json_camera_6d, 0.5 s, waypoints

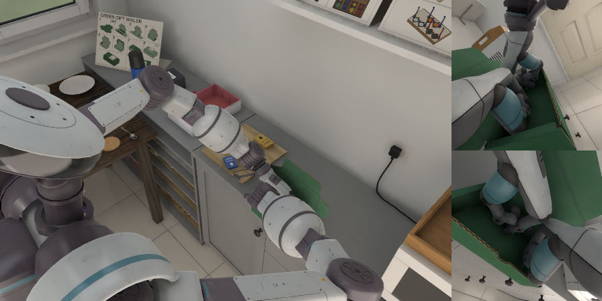R 255 286 1333, 25 87 43, 79 -44 43, 0, tips 30 55 100, 25 62 154, 8 55 93. L 218 234 1398, 26 83 49, -71 -19 68, 0, tips 30 -55 100, 26 -62 154, 9 -55 93. Base. Camera 1958, -1 -72 -69
{"right": {"position": [0.255, 0.286, 1.333], "rotation": [-0.561, -0.229, 0.795, 0.788, -0.439, 0.430], "gripper": 0.000, "thumb": [0.030, 0.055, 0.100], "index": [0.025, 0.062, 0.154], "middle": [0.008, 0.055, 0.093]}, "left": {"position": [0.218, 0.234, 1.398], "rotation": [-0.660, 0.524, -0.539, -0.706, -0.187, 0.683], "gripper": 0.000, "thumb": [0.030, -0.055, 0.100], "index": [0.026, -0.062, 0.154], "middle": [0.009, -0.055, 0.093]}, "base": [0.000, 0.000, 0.000]}

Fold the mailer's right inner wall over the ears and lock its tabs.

{"right": {"position": [0.267, 0.289, 1.320], "rotation": [-0.557, -0.229, 0.799, 0.792, -0.437, 0.427], "gripper": 0.000, "thumb": [0.031, 0.054, 0.100], "index": [0.026, 0.058, 0.153], "middle": [0.008, 0.055, 0.093]}, "left": {"position": [0.214, 0.243, 1.414], "rotation": [-0.660, 0.525, -0.537, -0.709, -0.200, 0.676], "gripper": 0.000, "thumb": [0.029, -0.054, 0.100], "index": [0.028, -0.048, 0.149], "middle": [0.008, -0.055, 0.093]}, "base": [0.000, 0.000, 0.001]}
